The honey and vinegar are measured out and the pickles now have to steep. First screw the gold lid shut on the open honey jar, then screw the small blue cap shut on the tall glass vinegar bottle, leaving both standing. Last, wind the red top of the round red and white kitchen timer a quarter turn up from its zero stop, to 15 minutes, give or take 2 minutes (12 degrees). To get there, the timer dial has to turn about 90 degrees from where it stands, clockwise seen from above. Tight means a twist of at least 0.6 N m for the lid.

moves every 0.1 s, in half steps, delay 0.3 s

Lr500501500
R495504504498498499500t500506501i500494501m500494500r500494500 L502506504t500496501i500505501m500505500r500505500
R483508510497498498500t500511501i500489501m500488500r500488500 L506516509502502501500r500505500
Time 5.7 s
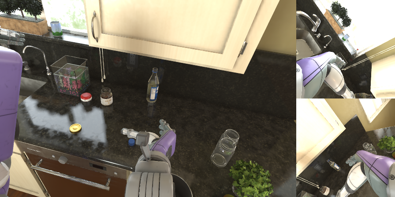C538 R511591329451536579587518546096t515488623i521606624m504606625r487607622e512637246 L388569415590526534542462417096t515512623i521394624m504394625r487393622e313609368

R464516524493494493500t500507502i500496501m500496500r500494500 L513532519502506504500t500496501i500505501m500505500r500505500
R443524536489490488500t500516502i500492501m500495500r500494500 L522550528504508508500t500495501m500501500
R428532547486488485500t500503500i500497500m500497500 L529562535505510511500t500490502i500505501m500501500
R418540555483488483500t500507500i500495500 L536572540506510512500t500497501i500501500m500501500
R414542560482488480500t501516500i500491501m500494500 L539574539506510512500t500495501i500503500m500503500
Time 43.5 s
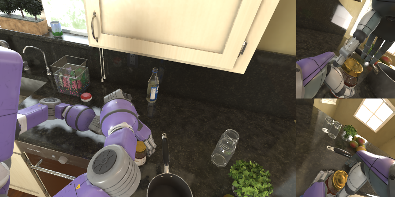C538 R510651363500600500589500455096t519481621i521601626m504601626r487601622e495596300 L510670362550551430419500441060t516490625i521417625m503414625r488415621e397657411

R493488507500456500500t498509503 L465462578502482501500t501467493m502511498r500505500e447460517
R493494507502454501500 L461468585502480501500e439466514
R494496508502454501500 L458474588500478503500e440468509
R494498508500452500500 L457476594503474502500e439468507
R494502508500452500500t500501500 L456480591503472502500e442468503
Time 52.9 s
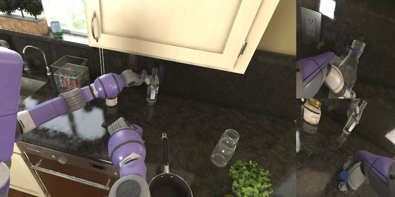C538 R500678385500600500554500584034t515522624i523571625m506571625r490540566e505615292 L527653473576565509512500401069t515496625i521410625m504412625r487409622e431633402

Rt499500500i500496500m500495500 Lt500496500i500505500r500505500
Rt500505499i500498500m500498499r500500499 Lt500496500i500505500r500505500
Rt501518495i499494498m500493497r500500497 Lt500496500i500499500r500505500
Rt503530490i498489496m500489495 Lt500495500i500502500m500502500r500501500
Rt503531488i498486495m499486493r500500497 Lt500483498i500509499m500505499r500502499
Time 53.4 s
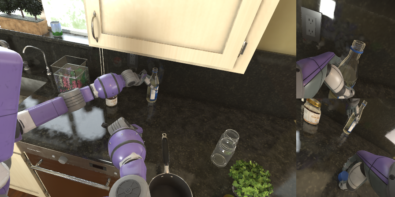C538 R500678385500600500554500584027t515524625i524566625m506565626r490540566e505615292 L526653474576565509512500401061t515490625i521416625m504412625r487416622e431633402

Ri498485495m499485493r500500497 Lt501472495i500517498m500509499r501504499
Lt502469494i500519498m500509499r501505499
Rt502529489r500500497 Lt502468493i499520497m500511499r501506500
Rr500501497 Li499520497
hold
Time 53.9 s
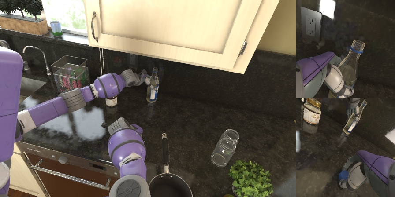C538 R500678385500600500554500584022t516528624i523566625m505565625r490540562e505615292 L527653473576565509511500401057t515487624i521417625m504413625r487416621e431633402

Rr500501497
hold
hold
R500496500r500501499 L500498500
R500490500 L500494500
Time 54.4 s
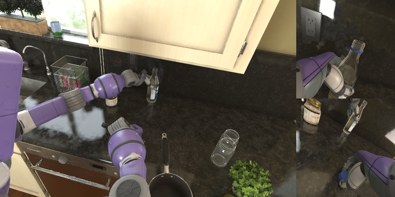C538 R500678385500600500554500584022t516528624i523566625m505565625r490541558e505615292 L527653473576565509511500401056t516487625i521418625m504414625r488416622e431633402

R500480500 L500490500
R501464496 L500484490501504498500
R501444491500498500500 L497476473501508498500
R504428483500496500500 L490476454498514499500
R509414477500494500500 L485478431498524499500
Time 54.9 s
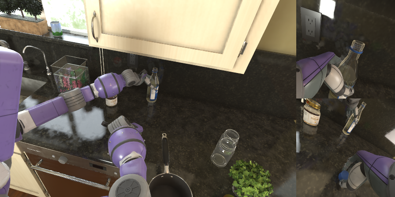C538 R500676385500600500554500584022t516528624i523566625m505565625r490543556e505614291 L527653474576565509512500401056t515487625i521418625m504414625r487417622e431632402

R511406471500492500500 L483484413500530500500
R509410470500492500500 L484488404500532500500
R512412469500492500500 L486490400500534500500
R513414468499490502500t501529489i498484495r500501499 L486490398500536500500
R513420468499490502500e496466471 L486490398498536499500t505468492r500505499
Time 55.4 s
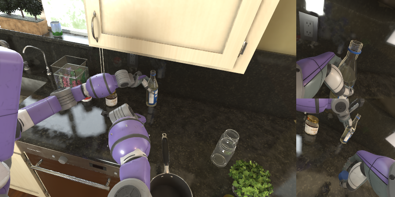C538 R502653380500600500549500587022t516528624i523566625m505565625r490543556e506605284 L524648456576565495493500400056t514487625i520418625m504414625r487416622e418638410

R512428469500492500500 L488492399498536499500
R512434469498492499500 L490492398500534500500
R512442469498492499500 L489494400499534502500
R511444471500492500500 L490494398499534502500
R509450470500492500500 L490494398500534500500
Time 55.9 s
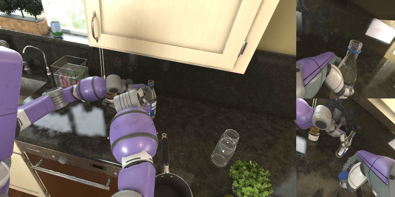C538 R506632371500600500542500591022t515528624i523566625m505565625r490543555e505596275 L521647428571564471462501408056t516487624i520418625m503414625r487417621e406642413

R509456470500492500500 L492494399498534499500
R511460471500492500500 L491496397498534499500
R511468471500492500500 L492498399500534500500
R510472468500492500500 L493500398500534500500
R509478470499492502500 L493498398500532500500
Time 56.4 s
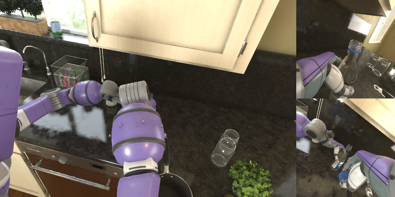C538 R509618363500600500535500594022t515528624i523566625m505565625r490543555e505593269 L518647399559564451435500424056t516487624i520418625m503414625r487417621e404644414

R511482471499492502500 L494500396500532500500t502468492m501510498r500505500
R511488471500490500500 L495500399500532500500
R509494470500492500500 L494502401499532502500
R509500470500492500500 L495504406500530500500
R508506474498492499500 L494506418500526500500
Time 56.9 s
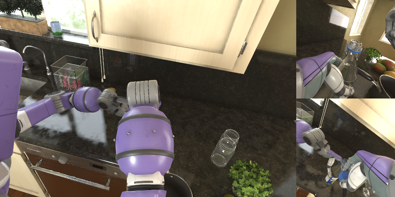C538 R512612355500600500527500596022t515528624i523566625m505565625r490543555e506592263 L516648371541565436415500447056t515487624i520418625m503414625r487417622e408646412

R506512480 L495510438500520500500
R504518488500496500500e503506482 L497512462500514500500
R500518493 L498510482
R500512497 L499506494
L498504499
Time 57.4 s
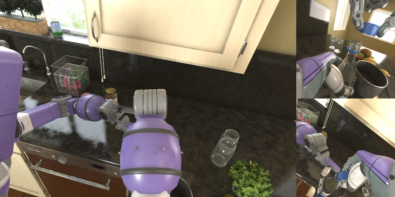C538 R514613348500600500521500598022t515528624i523566625m505565625r490543555e507595257 L514651349524565428405500468056t515487624i520418625m504414625r487417622e416648408

R500502500
L499502502499500502500
hold
hold
R501506513486500502500 L499502502
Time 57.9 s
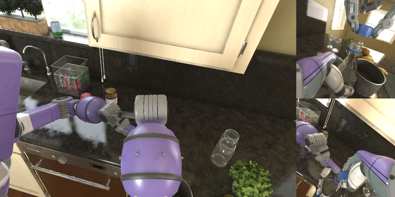C538 R514616348500600500520500598022t515528624i523566625m505565625r490543555e507596255 L514652347524565427405500469056t516487624i521418625m504414625r487417622e417649407

R501512523474500506500
R500514524468500507500
R501512516469500505500
R501510508481500503500
R500508503492500501500
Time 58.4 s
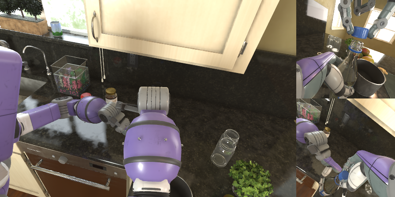C538 R514617350497599487520513597022t515528624i523566625m505565625r490543555e507594262 L514652347524564427405500469056t516487624i521418625m504414625r487417622e417649407

R500506497t500529489m501485494
R499502492
R497500491
R498500489501500498500
R497500491512500496500t504529489
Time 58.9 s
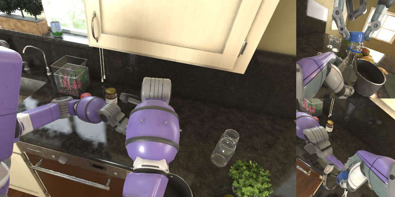C538 R514620351494597475519526595022t514528624i524566625m506566625r490543555e505593271 L514652347523564427405500469056t516487624i521418625m504414625r487417622e417649407

R500502490525500496500
R500504490531500495500
R497504493528500495500 Lt501468493r501505500
R498506499519500497500
R499508502511500498500
